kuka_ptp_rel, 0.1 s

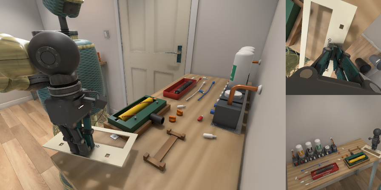R joints 118 52 74 113 108 89 30, 666 -222 72, 0 0 -100, 47 -88 0, 11. Torso joints 444. Camera 984 -297 335, -66 63 -41, 70 71 -3

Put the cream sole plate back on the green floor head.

PTP_REL {A1 0.38, A2 -0.93, A3 0.74, A4 -0.42, A5 0.76, A6 0.58, A7 -3.29}
GRIP(0.0)
